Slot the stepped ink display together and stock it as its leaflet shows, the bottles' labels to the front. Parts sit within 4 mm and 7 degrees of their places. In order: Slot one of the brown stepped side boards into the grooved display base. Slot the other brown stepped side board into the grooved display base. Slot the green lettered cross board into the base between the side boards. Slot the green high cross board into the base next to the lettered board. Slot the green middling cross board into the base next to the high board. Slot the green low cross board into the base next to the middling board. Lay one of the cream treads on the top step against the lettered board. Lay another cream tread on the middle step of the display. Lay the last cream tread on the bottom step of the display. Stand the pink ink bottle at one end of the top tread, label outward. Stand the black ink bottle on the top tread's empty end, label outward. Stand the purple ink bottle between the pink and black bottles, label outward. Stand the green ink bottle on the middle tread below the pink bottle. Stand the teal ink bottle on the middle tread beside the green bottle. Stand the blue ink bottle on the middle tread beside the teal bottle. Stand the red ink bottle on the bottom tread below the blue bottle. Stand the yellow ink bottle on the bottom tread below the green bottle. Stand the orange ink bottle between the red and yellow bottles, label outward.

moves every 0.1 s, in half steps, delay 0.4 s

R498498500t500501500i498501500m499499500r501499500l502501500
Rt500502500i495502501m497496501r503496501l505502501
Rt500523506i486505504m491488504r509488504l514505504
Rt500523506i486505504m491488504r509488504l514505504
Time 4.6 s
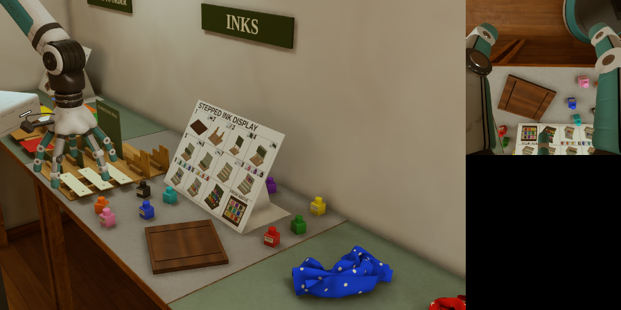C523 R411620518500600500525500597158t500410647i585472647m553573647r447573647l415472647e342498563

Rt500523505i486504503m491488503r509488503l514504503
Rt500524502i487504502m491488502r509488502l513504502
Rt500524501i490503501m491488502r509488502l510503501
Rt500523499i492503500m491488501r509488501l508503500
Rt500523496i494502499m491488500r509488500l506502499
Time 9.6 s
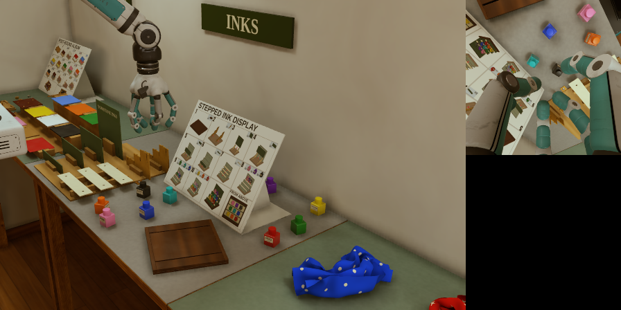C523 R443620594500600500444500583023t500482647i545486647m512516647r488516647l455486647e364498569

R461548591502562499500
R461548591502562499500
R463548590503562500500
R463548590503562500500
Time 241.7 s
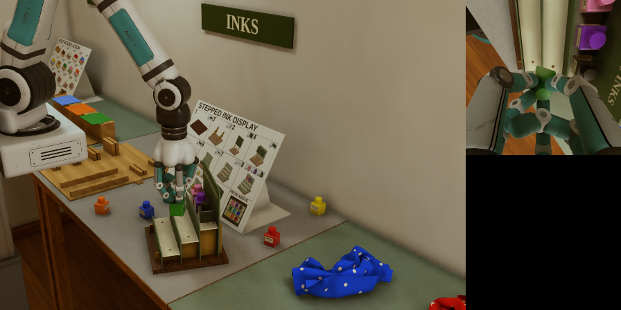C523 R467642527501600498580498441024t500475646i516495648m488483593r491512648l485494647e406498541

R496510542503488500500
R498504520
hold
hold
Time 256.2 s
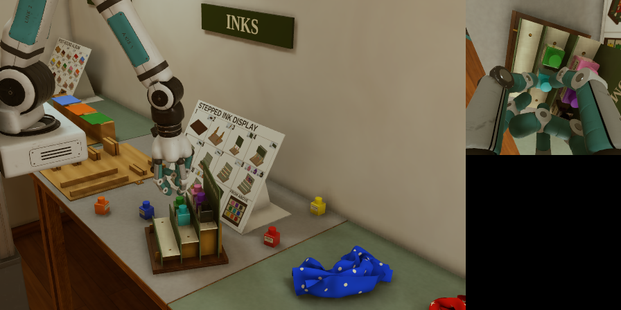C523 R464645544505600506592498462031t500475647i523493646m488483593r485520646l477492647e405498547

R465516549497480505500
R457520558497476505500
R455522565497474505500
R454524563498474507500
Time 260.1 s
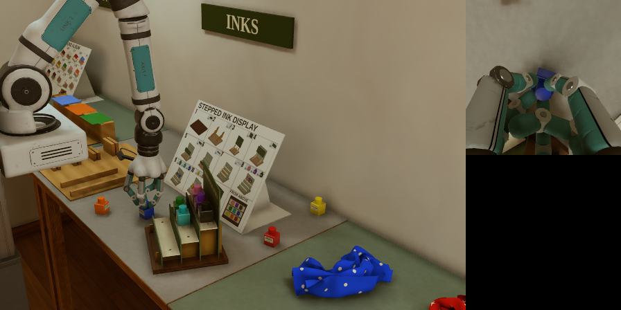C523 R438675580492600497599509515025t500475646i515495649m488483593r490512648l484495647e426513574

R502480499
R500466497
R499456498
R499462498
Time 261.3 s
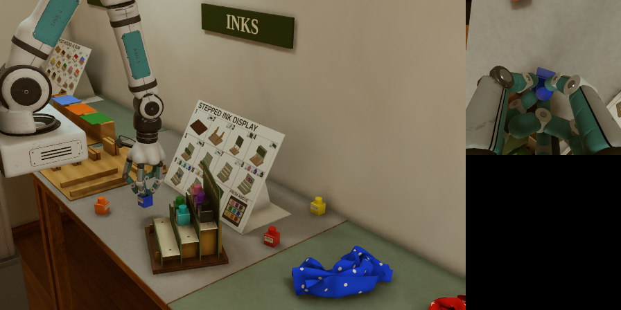C523 R438665580492600496599509515024t500475646i516495648m488483593r492512648l485495646e417505570

R525432454500512500500
R538432436502518499500
R545440422502522499500
R550446416500524500500
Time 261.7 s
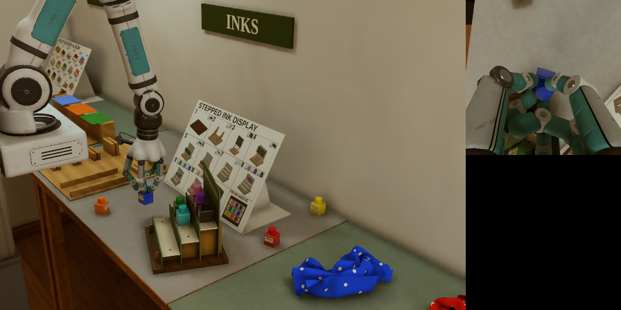C523 R439661580492600496599509514024t500475646i516495648m488483593r492512648l485495646e413503568

R553448413500524500500
R555450412500524500500
R553450410499526498500
R553452410499526498500
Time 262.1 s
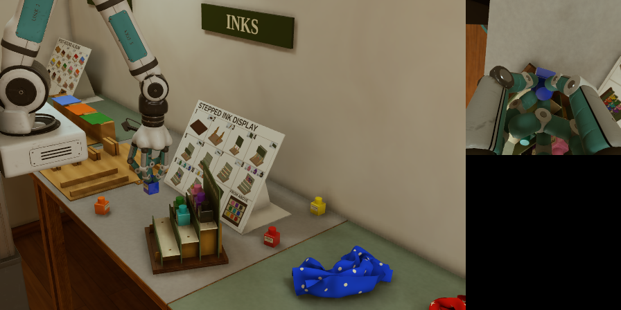C523 R446648567492600499600508501024t500475646i516495648m488483593r492512648l485495646e402497556

R555458412500524500500
R553488413500524500500
R549524421500522500500
R531562449500514500500
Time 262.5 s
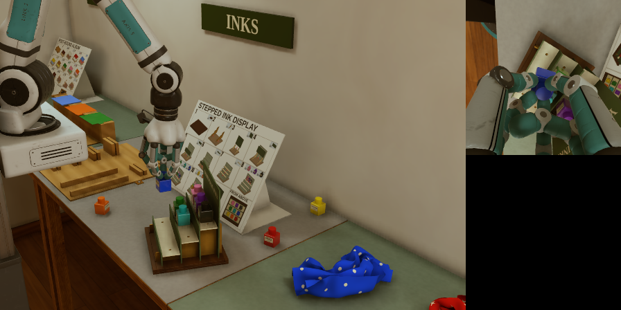C523 R458636549492600501598508483024t500475646i516495648m488483593r492512648l485495646e398495549

R514584479499508498500
R502572496
R498546501
R496522501
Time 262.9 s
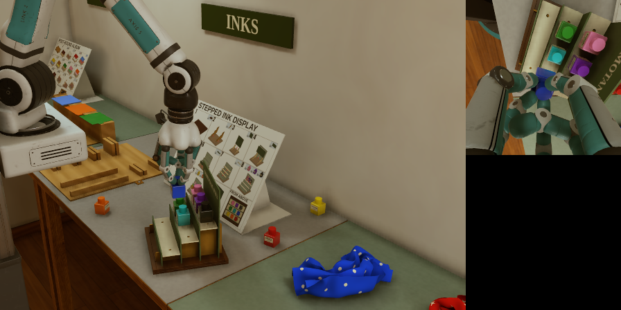C523 R469634530492600504594508466024t500475646i516495648m488483593r492512648l485495646e405498543

hold
hold
R498498501
hold
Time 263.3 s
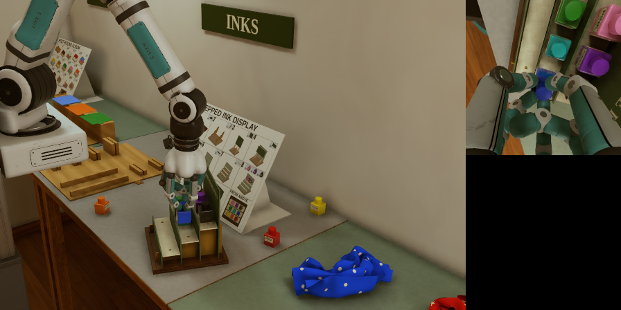C523 R471648527493600504592508462024t500475646i516495648m488483593r492512648l485495646e417504539

hold
hold
hold
hold
R501516502500498500500
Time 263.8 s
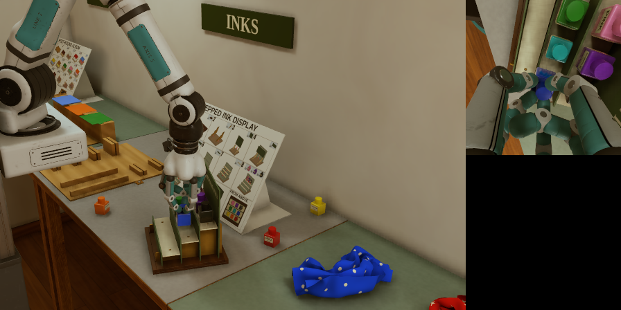C523 R471649527493600503592508462024t500475646i516495648m488483593r492512648l485495646e418504539

R505532503
R507534502500498500500
R506526501
R501514502
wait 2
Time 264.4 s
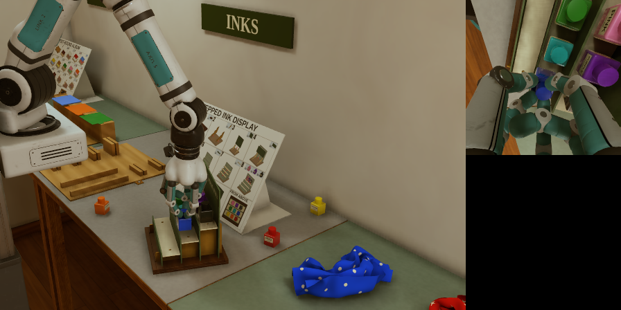C523 R471653528493600503593508463024t500475646i516495648m488483593r492512648l485495646e421506539

hold
Ri505498500r496505500l494498500
R499498498i506498500
Ri506498500l494498500
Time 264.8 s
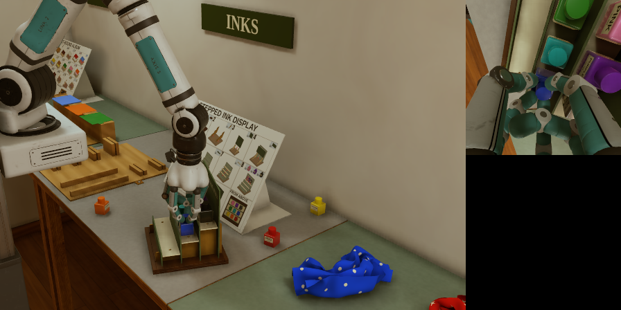C523 R472657528493600503593508464024t500475646i516495648m488483593r492512648l485495646e424508538

Rr496505500l494498500
Ri502500499l496499500
Ri501500499l498499500
hold
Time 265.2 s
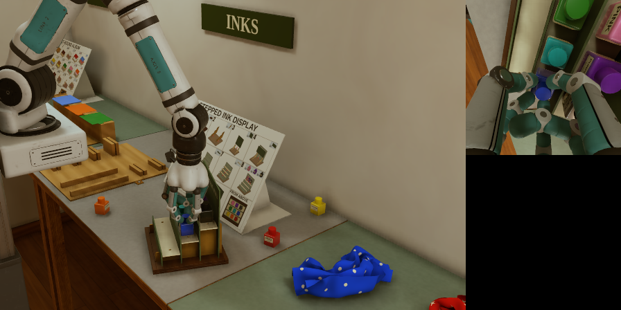C523 R472657528493600503593508464026t500475646i519494648m488483593r490515647l482494646e424508538

hold
Rr500500499
hold
hold
R497484500
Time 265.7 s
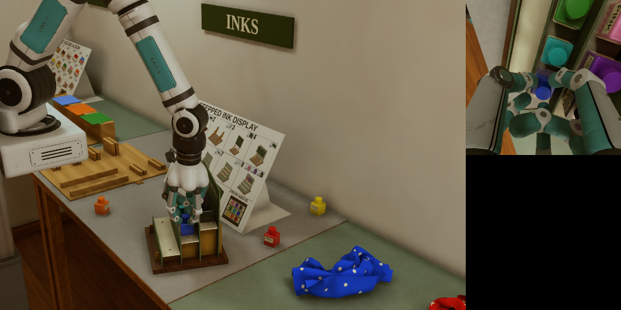C523 R473657528493600503593508464030t500475647i523493647m488483593r486520647l477492646e424508538

R493466498
R490442498
R490420498502498499500
R500410503502494499500
R510412510502488499500
R533424522502474496500
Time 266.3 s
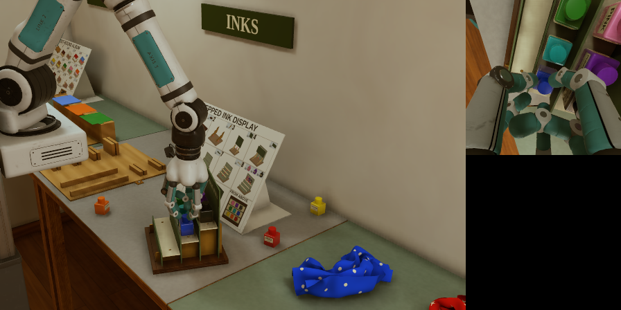C523 R472652528493600503593508464030t500475647i523493647m488483593r486520646l477492646e421506539

R552440535502460493500
R565456542502450493500
R575470545501444492500
R585490544502446490500
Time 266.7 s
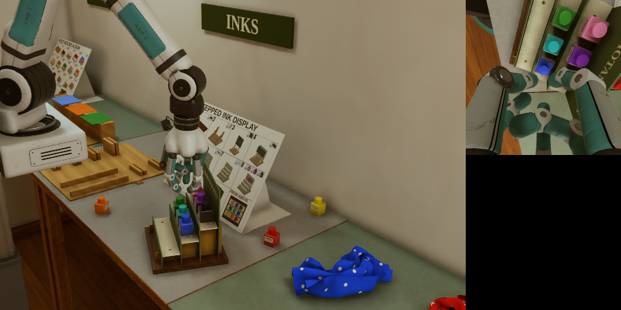C523 R473633529495600504595506471030t500475647i523493647m488483593r486520646l477492646e408499542

R588510539502452490500
R585538529499466493500
R578560516499480496500
R570574507500492497500
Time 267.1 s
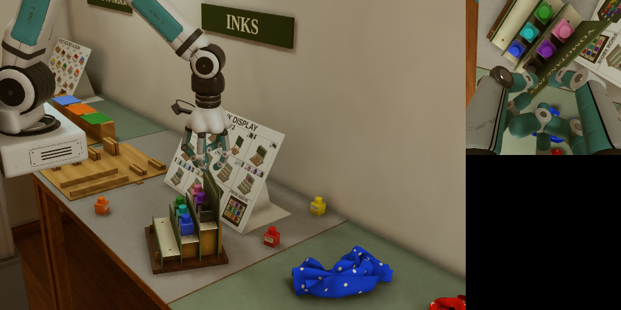C523 R488625539499600504600500509030t500475647i523493647m488483593r486520646l477492646e408499545

R565580501
R561584499
R558584499
R556578499
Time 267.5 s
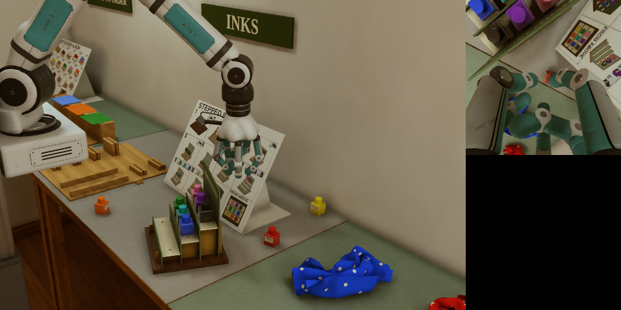C523 R507634544502600504595497531030t500475647i523493647m488483593r486520646l477492646e424507547

R551568500
R538550500
R523532499
R507514499
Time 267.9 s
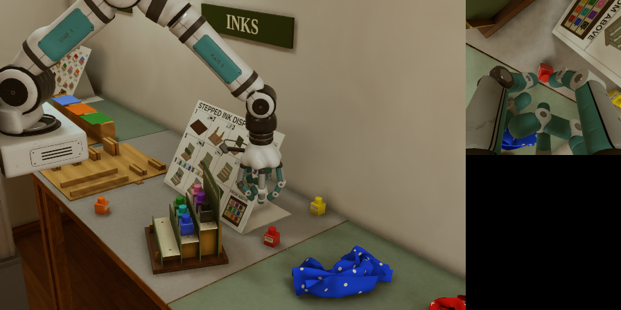C523 R521653545502600504595497531030t500475647i523493647m488483593r486520646l477492646e440522546

hold
hold
hold
hold
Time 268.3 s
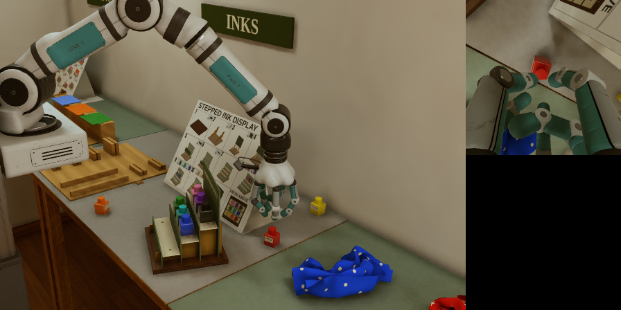C523 R529663545502600504595497531030t500475647i523493647m488483593r486520646l477492646e449533546

hold
R497510500
R494526499
R493542498
R493548498500498500500
R494542499
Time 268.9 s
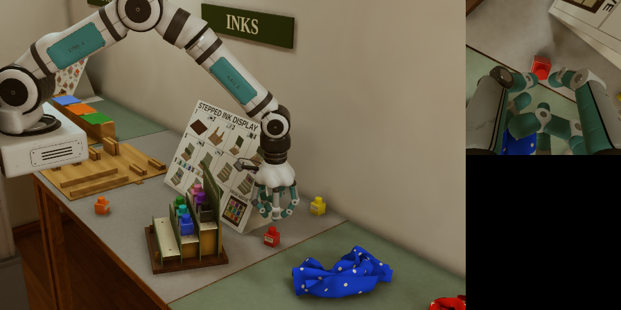C523 R529663545503600504595496530030t500475647i523493647m488483593r486520646l477492646e450534546

R496528501
hold
R498502501
hold
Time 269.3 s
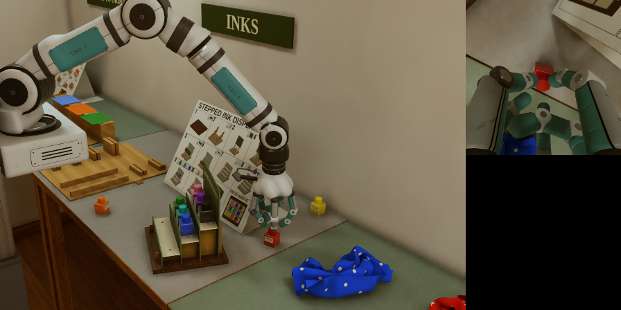C523 R528671544502600504595497531030t500475647i523493647m488483593r486520646l477492646e452538546

R497498500
Ri494502500r503495500l506502500
hold
Ri494502500r503495500l506502500
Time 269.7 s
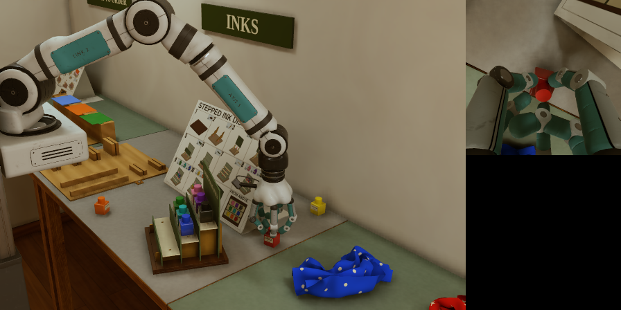C523 R528675545502600504595496531030t500475647i523493647m488483593r486520646l477492646e454541546

Ri494502499r504495500l504502500
hold
Ri496501499r503497500l502501500
Ri494502498r504495499l503501500
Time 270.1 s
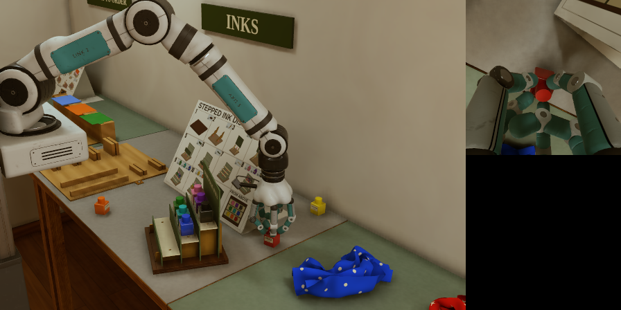C523 R528675545502600504595496531028t500475647i518494647m488483593r488516647l481494646e454541546

Ri492503497r505493498l504501500
Ri490504496r506492496l505502499
Ri489504495r506491495l505502498
Ri488505493r505493495l505503497
Rl505503496
hold
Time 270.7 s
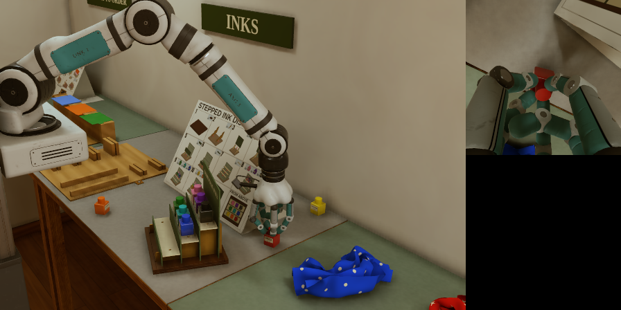C523 R528675545503600504595496531025t500475646i516495648m488483593r491512648l484494648e454541546

R497498500
R497490500
R497478500
R499464498
R499454498
R498460501
R498472501
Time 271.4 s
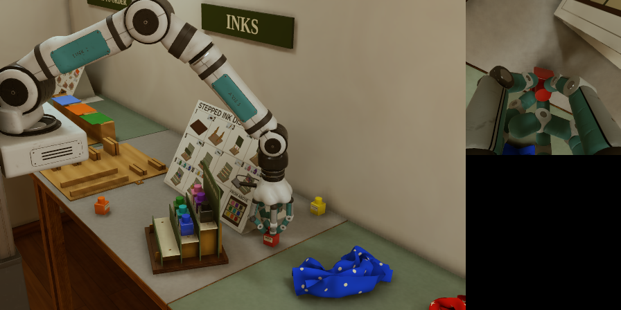C523 R527674545502600504595496531025t500475646i515495648m488483593r491513648l484495647e453540546

R498486501
hold
R497496500
hold
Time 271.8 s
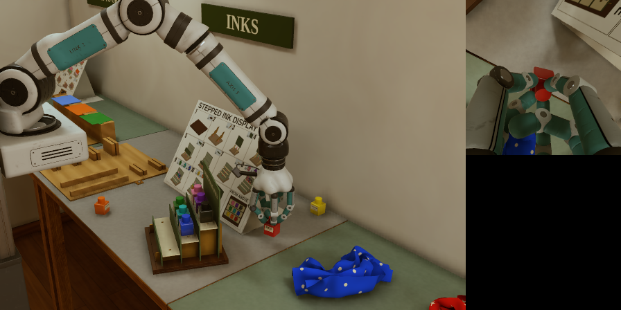C523 R528666545503600504595496531025t500475646i515495648m488483593r491513648l484495647e451535546

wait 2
R493490488502504499500
R487480472502506499500
R480466450500510500500
R470458432498514501500
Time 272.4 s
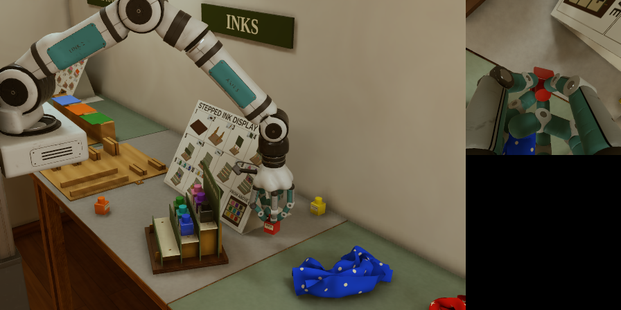C523 R528665545502600504595496531025t500475646i515495648m488483593r491513648l484495647e450534546

R464448418500516500500
R462446415500518500500
R458450413498518501500
R452456413498518501500
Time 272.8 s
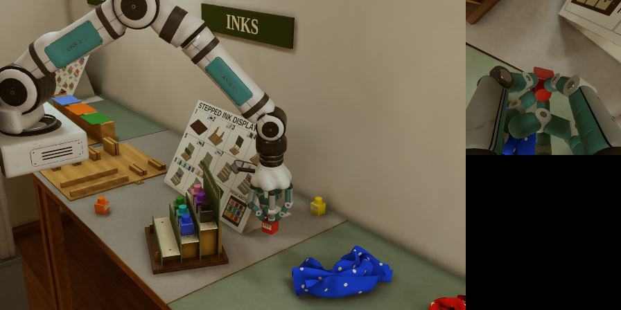C523 R525662539503600504596496527025t500475646i515495648m488483593r491513648l484495647e448531543

R447462416500518500500
R442468423500516500500
R431476440498512501500
R419482460498510501500
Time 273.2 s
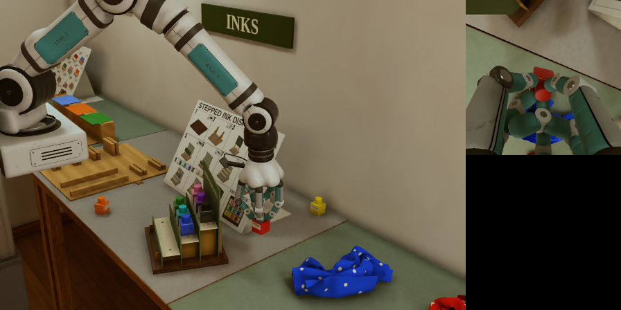C523 R518651520503600504599496514025t500475646i515495648m488483593r491513648l484495647e440522535

R406486486498508501500
R395490508498508501500
R393496527497510500500
R397500538500510500500
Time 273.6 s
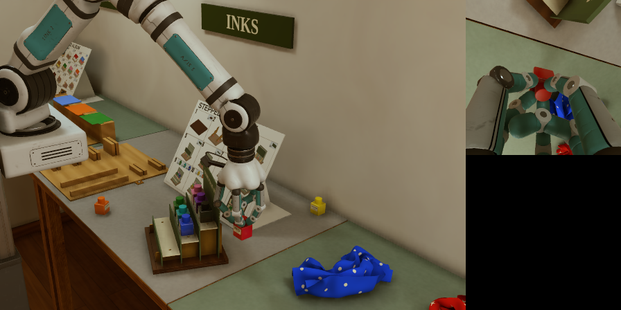C523 R505644504504600503600496502025t500475646i515495648m488483593r491513648l484495647e430515529

R403502543500510500500
R412506541500512500500
R429518542501516502500
R444532545501522502500
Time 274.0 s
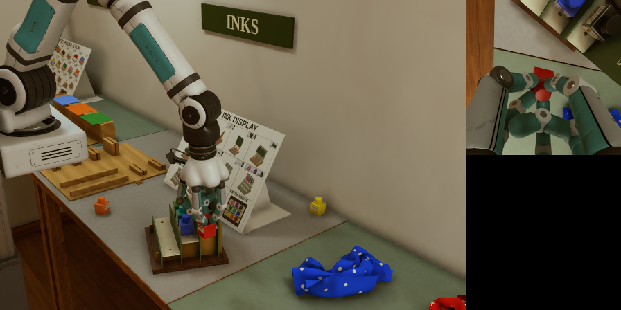C523 R487643503504600502600496497025t500475646i515495648m488483593r491513648l484495647e418506531

R461544550501530502500
R473552553501534502500
R487546541501528502500
R499532527500518500500
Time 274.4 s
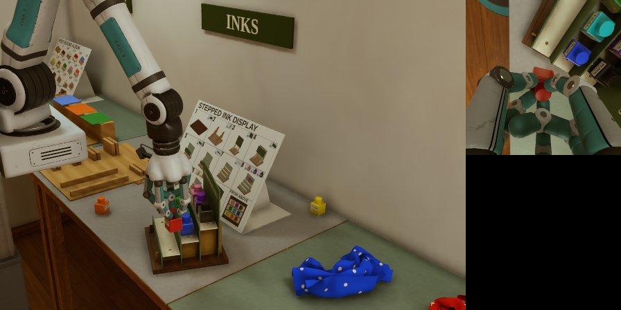C523 R465645513505600502599495486025t500475646i515495648m488483593r491513648l484495647e408500535

R502516512500510500500
R500504503
hold
hold
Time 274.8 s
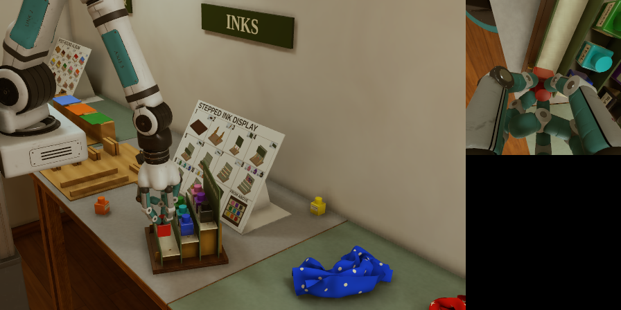C523 R459655523504600501593496464025t500475647i515495648m488483593r491513648l484495647e413502537

R503514500
R507530502
R508534501
R506528501
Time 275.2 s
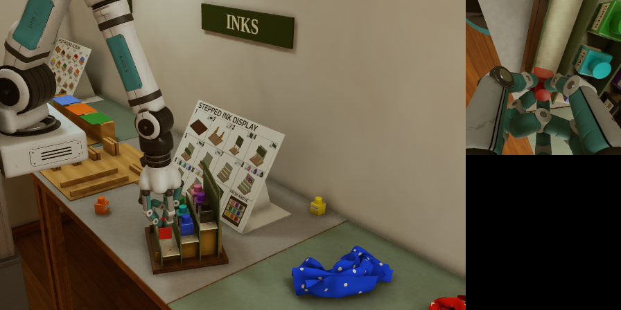C523 R459657525504600501592496460025t500475647i515495648m488483593r491513648l484495647e415503537

R501514502
hold
R498500501
hold
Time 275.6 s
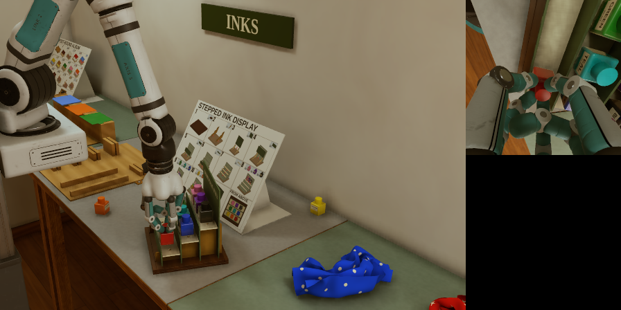C523 R461663525504600501592497460025t500475646i515495648m488483593r491513648l484495647e420506536

hold
Ri506498500r496505500l494498500
hold
Ri506498500r496505500l494498500
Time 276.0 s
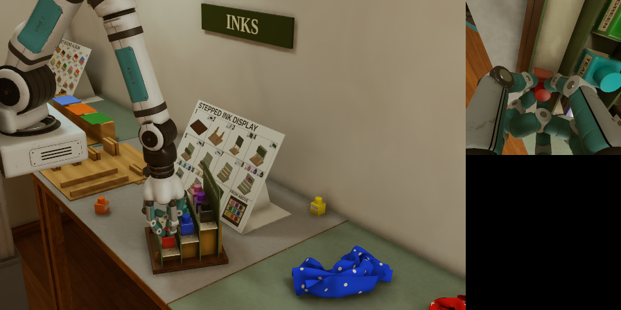C523 R461665525504600501592496460025t500475647i515495648m488483593r490513648l484495647e422507535

Ri506498500r497505500l495498500
Ri503499500r498503500l498499500
hold
hold
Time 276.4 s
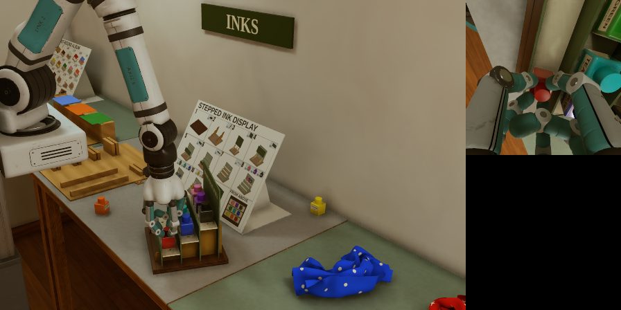C523 R461665525504600501592496460027t500475647i518494647m488483593r488515647l480494646e422507535

Rr500500499
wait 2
R496482498
R493464498
R495446497500502500500
R501434494500504500500
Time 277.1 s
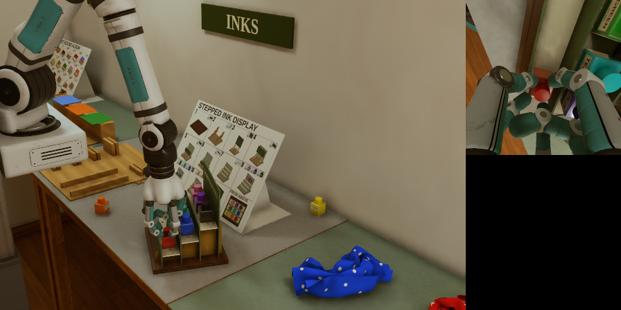C523 R461665525504600501592496460030t500475647i522492647m488483593r486519647l476492647e422507535

R512422490500510500500
R526416487503514500500
R542414479503516500500
R554418469503516500500
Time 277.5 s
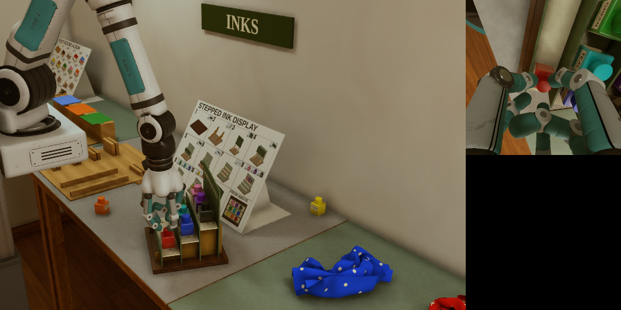C523 R460660525504600501592496460030t500475647i522492647m488483593r486519646l476492647e416503537

R569440454502510499500
R581468442502506499500
R591492441500500497500
R596506450500496497500
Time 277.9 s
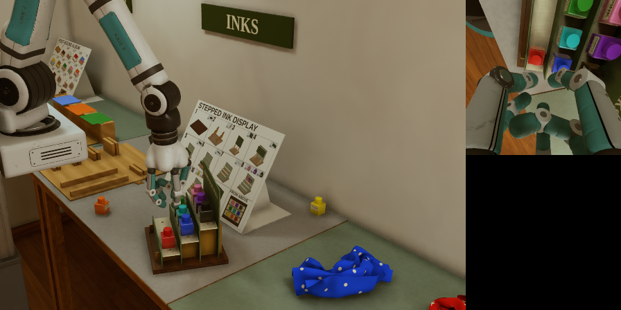C523 R466640522505600502587497451030t500475647i522492647m488483593r486519646l476492647e403497540

R601514472500494497500
R605516492499492496500
R607516514499490496500
R604514529501490494500
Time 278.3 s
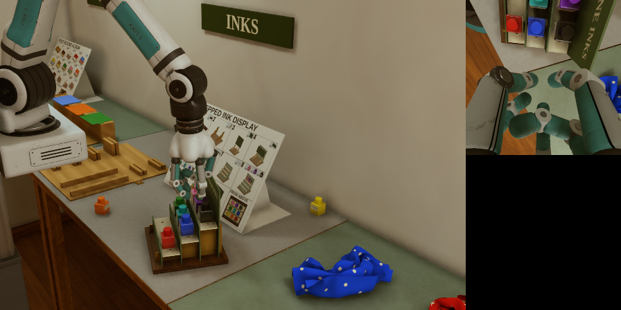C523 R483632511506600503585496447030t500475647i522492647m488483593r486519646l476492647e409500536

R598514541501490494500
R594514549501490494500
R589514562501490494500
R584514568501490494500
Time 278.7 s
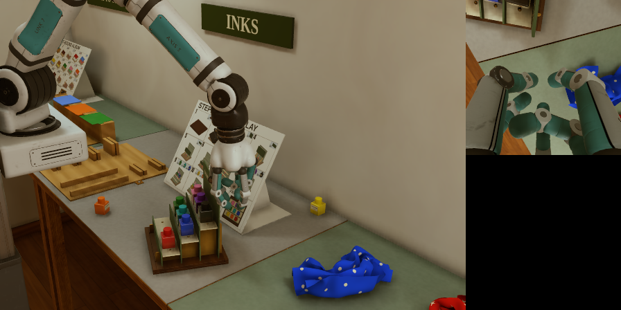C523 R506635508507600503588495452030t500475647i522492647m488483593r486519646l476492647e425510532

R579514572501490494500
R579514572501490494500
R578514573501490494500
R578514573501490494500
